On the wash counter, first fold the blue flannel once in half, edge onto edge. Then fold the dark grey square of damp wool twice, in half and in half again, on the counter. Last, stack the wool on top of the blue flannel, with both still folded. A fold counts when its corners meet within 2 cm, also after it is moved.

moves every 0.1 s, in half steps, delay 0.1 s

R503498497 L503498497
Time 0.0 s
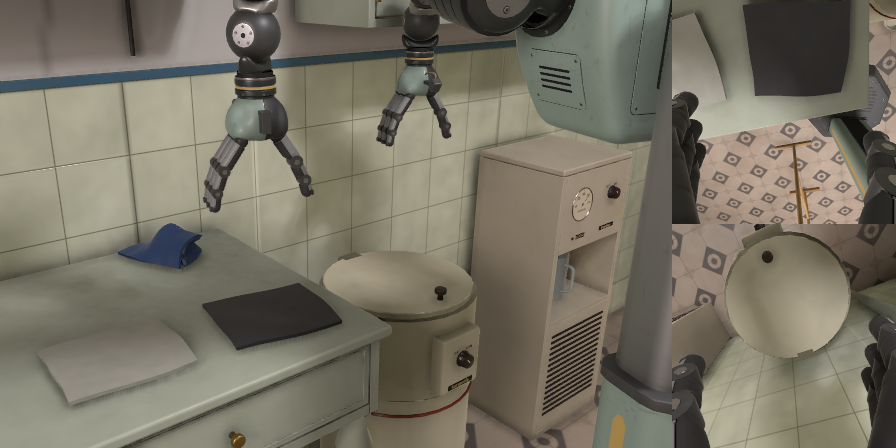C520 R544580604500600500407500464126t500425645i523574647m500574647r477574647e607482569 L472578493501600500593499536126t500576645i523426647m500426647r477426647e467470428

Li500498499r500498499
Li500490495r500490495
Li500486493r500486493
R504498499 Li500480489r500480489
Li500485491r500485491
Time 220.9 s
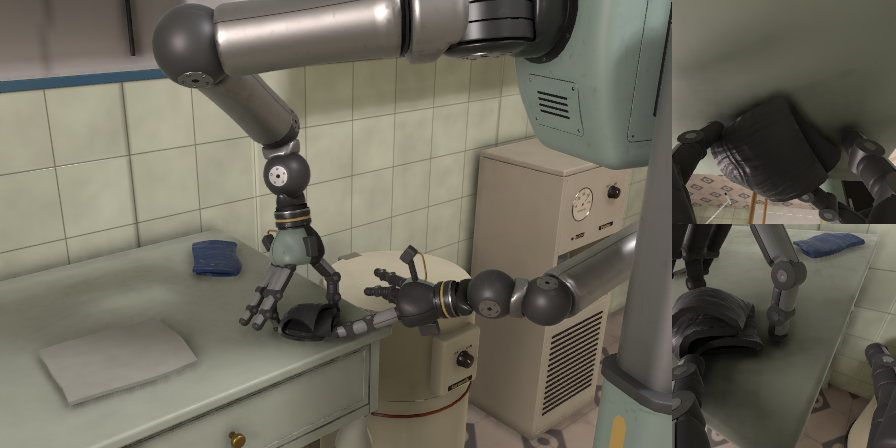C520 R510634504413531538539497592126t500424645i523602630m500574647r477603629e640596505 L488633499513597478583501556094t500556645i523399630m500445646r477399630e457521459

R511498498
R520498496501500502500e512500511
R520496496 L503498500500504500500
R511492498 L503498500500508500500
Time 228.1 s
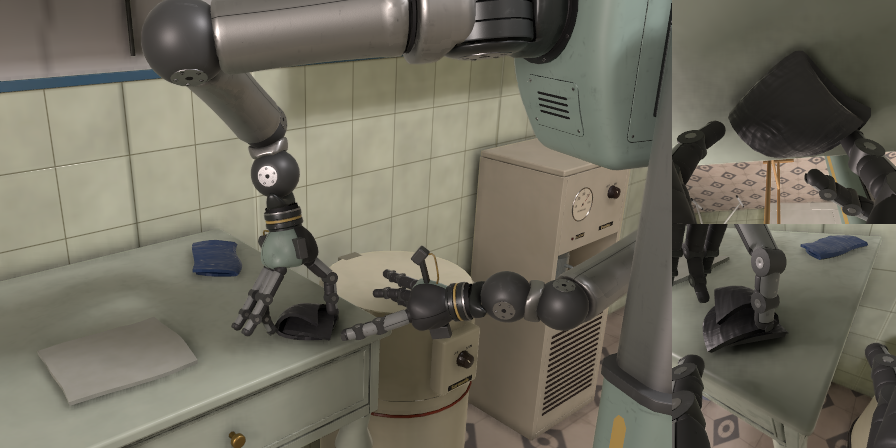C520 R514632497413531538539497592126t500424645i523602630m500574647r477603629e642596502 L487630491518596480587494549094t500556645i523399630m500445646r477399630e457519448

R525504505e513500512
R526506506
R525506507
R517504504
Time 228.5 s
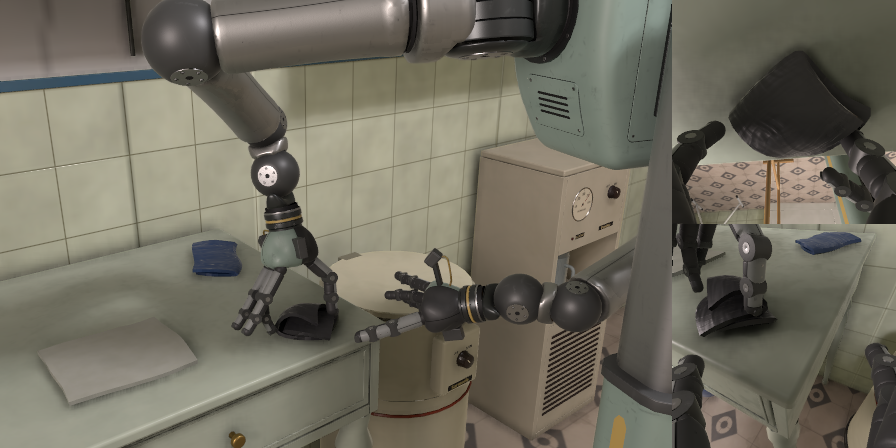C520 R520634498413531537539497592126t500424645i523602630m500574647r477603629e647596505 L487630491518596480587494549094t500556645i523399630m500445646r477399630e457518448

hold
hold
R499494527499490493500
R497488555498478486500
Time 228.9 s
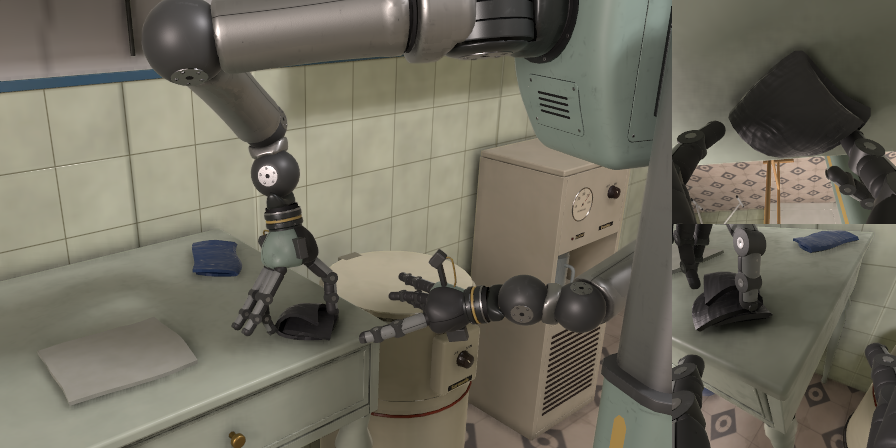C520 R520634498412532536537497593126t500424645i523602630m500574647r477603629e648596505 L487630491518596480587494549094t500556645i523399630m500445646r477399630e457518448

R494486566498474486500e519478608
R490490562498474486500e510472603
R483494557497472484500e500468592
R475494553497472484500e491466584
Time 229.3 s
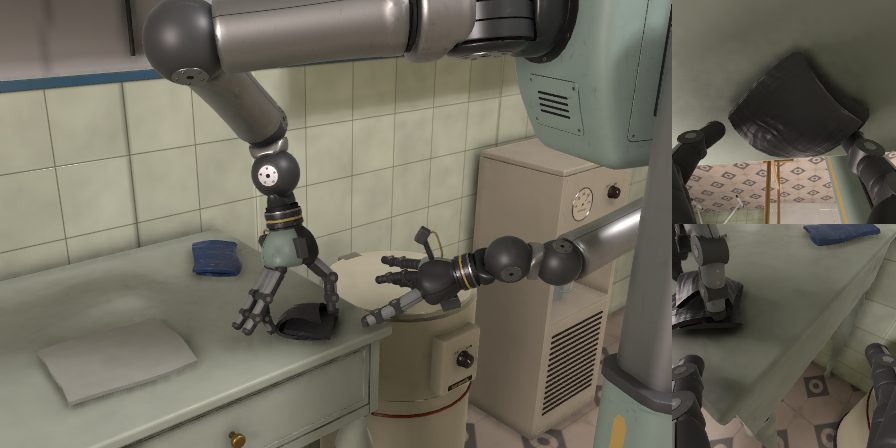C520 R517632514411543517516495599126t500424645i523602630m500574647r477603629e652591530 L487630491518596480587494549094t500556645i523399630m500445646r477399630e457518448

R466496553500472484500e473462576
R459498551500472484500e455460568
R453498543500470484500
R452500531500472484500
